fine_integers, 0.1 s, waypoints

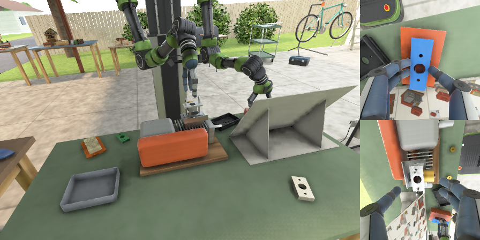R 569 -4 263, 12 0 -99, -99 0 -12, 77, tips 0 -48 146, 12 47 147, -12 47 147. L 486 383 76, 0 -2 -100, 26 96 -2, 33, tips 0 25 145, 12 -26 146, -12 -26 146. Base. Camera 1222 -173 532, -84 15 -52, 21 98 -6
56940,-389,26278,-21575,21602,-1377,7740,0,-4789,14560,1151,4666,14655,-1152,4657,14662,48555,38257,7589,4196,31106,-281,3331,0,2452,14481,1151,-2587,14630,-1151,-2591,14610,0,0,0

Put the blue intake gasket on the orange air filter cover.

56949,-349,23709,-21515,21646,-1309,7745,0,-4774,14553,1151,4661,14650,-1152,4653,14657,48541,38302,6893,4194,31106,-287,1886,0,1511,14234,1152,-1872,14458,-1152,-1959,14463,-22,20,-3
